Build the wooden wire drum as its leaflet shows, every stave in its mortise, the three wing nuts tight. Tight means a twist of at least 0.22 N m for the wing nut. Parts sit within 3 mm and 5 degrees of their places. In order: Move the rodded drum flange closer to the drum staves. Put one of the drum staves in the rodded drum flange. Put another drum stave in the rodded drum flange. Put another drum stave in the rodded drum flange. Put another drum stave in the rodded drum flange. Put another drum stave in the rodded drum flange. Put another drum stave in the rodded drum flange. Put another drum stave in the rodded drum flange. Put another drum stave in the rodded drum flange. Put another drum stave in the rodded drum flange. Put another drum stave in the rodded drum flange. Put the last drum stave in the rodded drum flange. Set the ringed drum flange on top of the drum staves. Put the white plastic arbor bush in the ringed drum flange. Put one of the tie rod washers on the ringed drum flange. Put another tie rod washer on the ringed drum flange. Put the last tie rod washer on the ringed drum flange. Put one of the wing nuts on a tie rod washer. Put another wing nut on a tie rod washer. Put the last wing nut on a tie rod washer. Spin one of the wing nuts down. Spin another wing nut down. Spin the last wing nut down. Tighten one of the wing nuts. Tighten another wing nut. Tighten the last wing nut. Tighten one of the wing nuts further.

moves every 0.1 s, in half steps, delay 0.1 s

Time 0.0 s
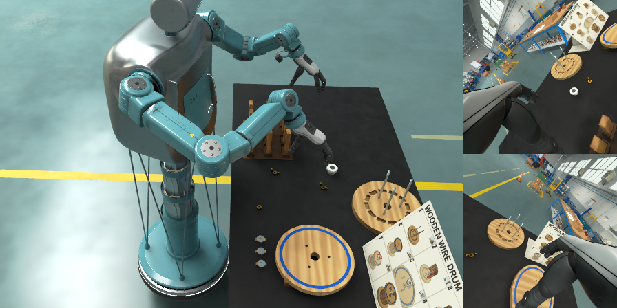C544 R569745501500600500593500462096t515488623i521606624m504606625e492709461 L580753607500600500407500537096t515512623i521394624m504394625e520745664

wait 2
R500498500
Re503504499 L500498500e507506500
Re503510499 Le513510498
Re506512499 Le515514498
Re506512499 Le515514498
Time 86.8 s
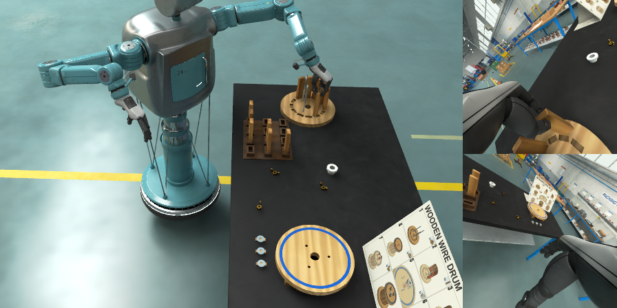C544 R422765553500600500569500428096t515488623i521606624m504606625e340736596 L608786646500600500412500547003t515467624i516443625m506455563e565728728

L558514559500520500500
L539520540500512500500
L520524522500506500500
L507518507
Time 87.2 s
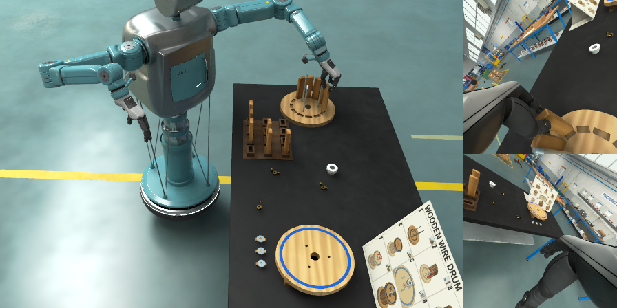C544 R422765553500600500569500428096t515488623i521606624m504606625e340736596 L616789655500600500417500555003t515467624i516443625m506455563e565730734

hold
hold
hold
L496502502503498499500
L495504504503496499500
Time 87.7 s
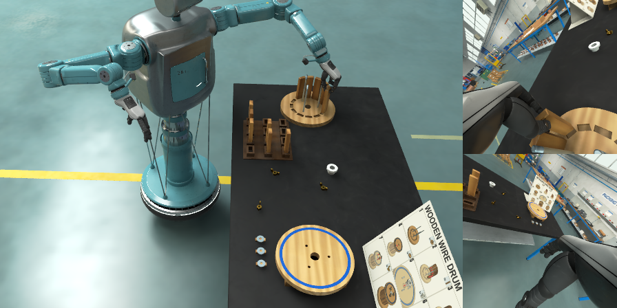C544 R422765553500600500569500428096t515488623i521606624m504606625e340736596 L617790655500600500417500556003t515467624i516443625m506455563e565731734

L495506504
L497508501
L500508500
L500506500
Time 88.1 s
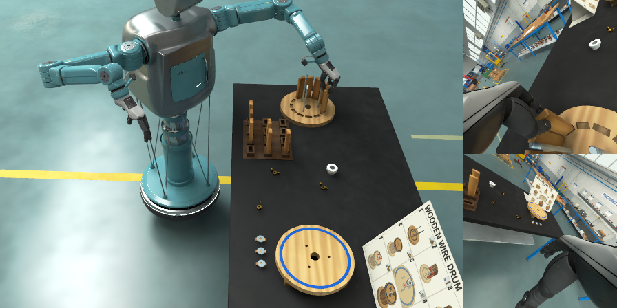C544 R422765553500600500569500428096t515488623i521606624m504606625e340736596 L616792656500600501416500554003t515467624i516443625m506455563e565731734

L500508500
L500510500
L500512500
L500514500
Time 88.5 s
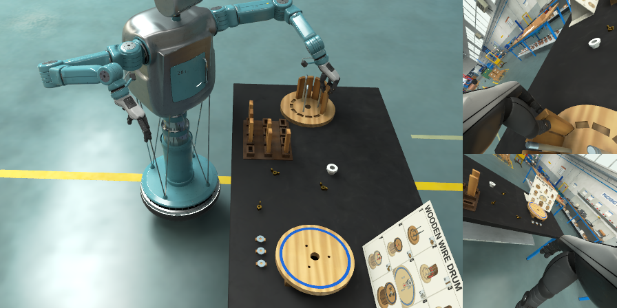C544 R422765553500600500569500428096t515488623i521606624m504606625e340736596 L616793656500600501416500554003t515467624i516443625m506455563e565732734

L500510500
hold
hold
Lt502489497i502509497
Lt501496499i501503499
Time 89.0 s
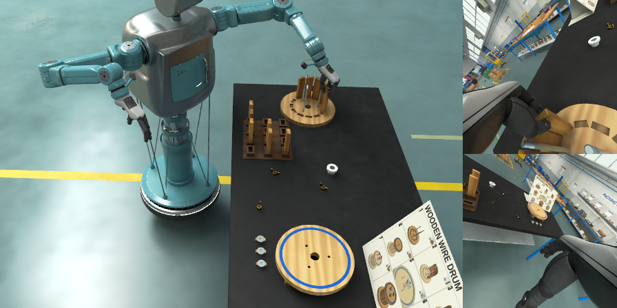C544 R422765553500600500569500428096t515488623i521606624m504606625e340736596 L616795656500600501416500554003t515467624i516443625m506455563e565733734

Lt500501500i500499500
Li499499500
Lt500502500i499499500
Lt500502500i500498500
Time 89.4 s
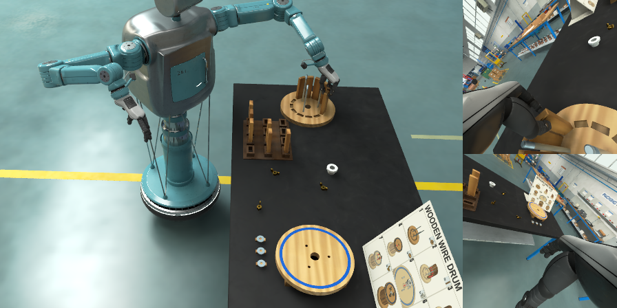C544 R422765553500600500569500428096t515488623i521606624m504606625e340736596 L616795656500600501416500554005t515469624i516441625m506455563e565733734

Lt500506500i500493500m500500502
Lt500506500i500492500m500502504
Lt500504500i499494500m500501507
Li499497500m500500504
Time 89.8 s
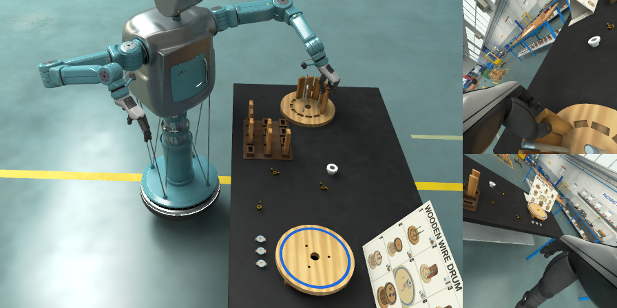C544 R422765553500600500569500428096t515488623i521606624m504606625e340736596 L616795656500600501416500554014t515475624i516434625m506457566e565733734

L500496500m500500502
L500476500m500500502
L495456497
L470452477500494500500m500500502
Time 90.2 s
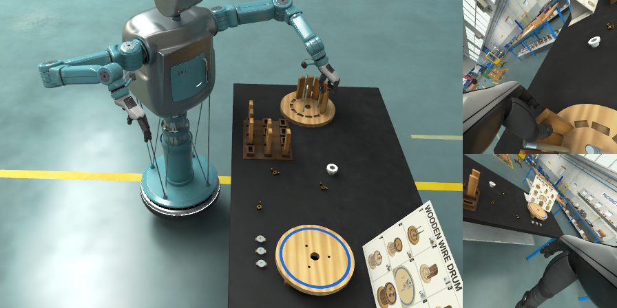C544 R422765553500600500569500428096t515488623i521606624m504606625e340736596 L616792656500600501416500554016t515475624i515431625m507457570e565731734

L442464457500486500500m500500502e503476476
L422478440500482500500m500500502e502472454
L413490432500480500500m500500502
L409498430500478500500m500500502
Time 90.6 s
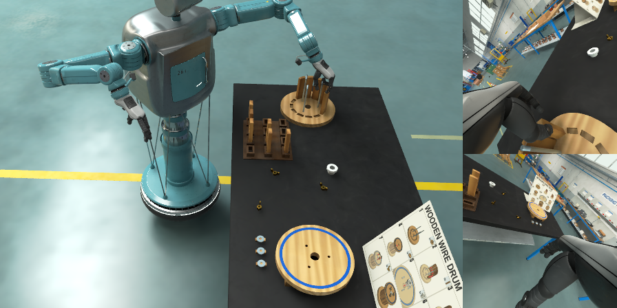C544 R422765553500600500569500428096t515488623i521606624m504606625e340736596 L606786648500600500412500547016t515475624i515431625m507457572e565727730

L408500432500478500500m500499502
L408500432500478500500e494480411
L408500429499478502500e487478403
L408500429499480502500
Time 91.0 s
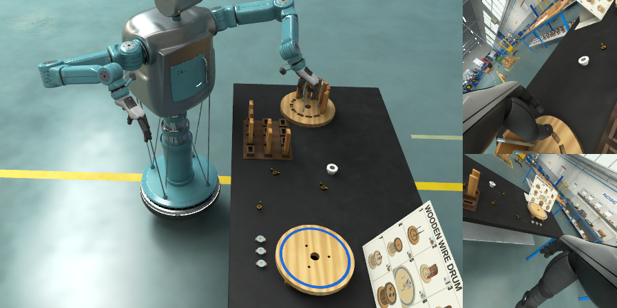C544 R422765553500600500569500428096t515488623i521606624m504606625e340736596 L587785634500600500406500533016t515475624i515431625m507457574e565724715

L407500430500480500500
L408500432500478500500
L408502432500478500500e458492397
L408506432500480500500
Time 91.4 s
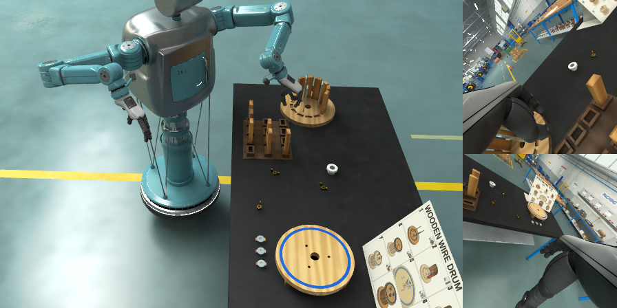C544 R422765553500600500569500428096t515488623i521606624m504606625e340736596 L568785619500600500402500518016t515475624i515431625m507456574e560722694

L413510435500480500500
L433526449500484500500
L456540465500490500500
L479546485
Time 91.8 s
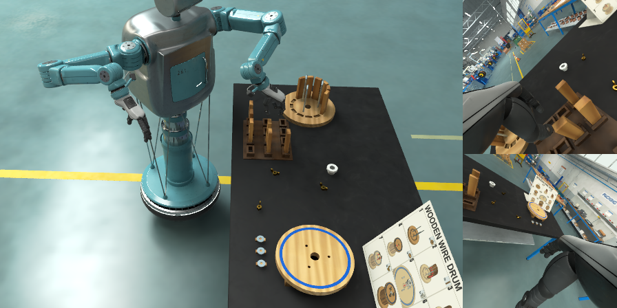C544 R422765552500600500569500428096t515488623i521606624m504606625e340736596 L549789605500600500400500503016t515476624i515431625m507456574e548725672

L494542494
L500528500
hold
hold
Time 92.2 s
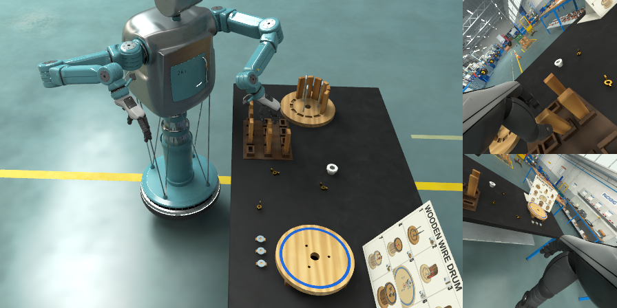C544 R422765553500600500569500428096t515488623i521606624m504606625e340736596 L548796604500600500400500502016t515476624i515431625m507456574e548729670

hold
Lt500496500i500504500
hold
Lt500496500i500505500
Lt500496500i500505500
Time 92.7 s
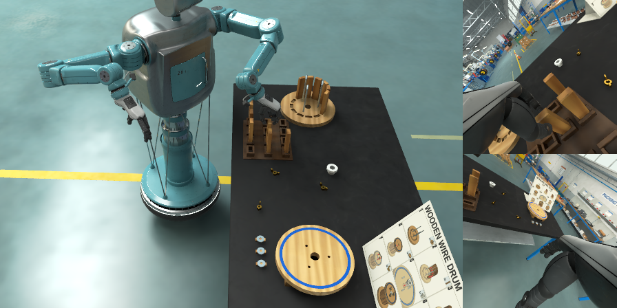C544 R422765553500600500569500428096t515488623i521606624m504606625e340736596 L548796604500600500400500502011t515472624i515435625m507456574e548729670

Lt500496500i500505500
Li501505500
Lt500496500i501505500
Lt500496500i501505500
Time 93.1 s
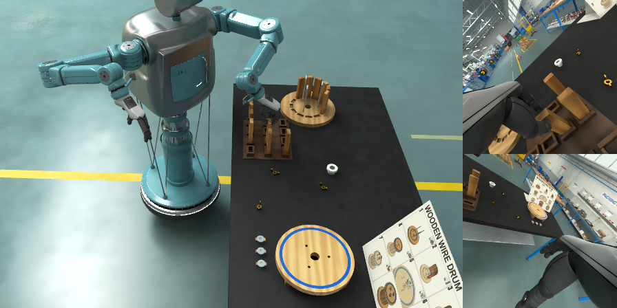C544 R422765553500600500569500428096t515488623i521606624m504606625e340736596 L548796604500600500400500502005t515469624i516440626m507456574e548729670

L500488500t500496499i500504499m500500499e497484501
L500466500t501491497i501509496m500500497
L511452509500506500500t501486495i502514494
L536452525500518500500i502513495m500500497
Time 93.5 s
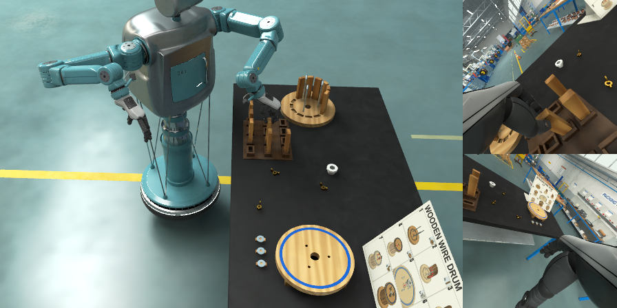C544 R422765553500600500569500428096t515488623i521606624m504606625e340736596 L548793604500600500400500502003t515468624i516442626m507456573e548726671

L559464541500530500500t501486495i502514495m500500497
L572480551499536502500m500500497
L574490555500536500500m500500497e549492599
L572498554500538500500e539496600
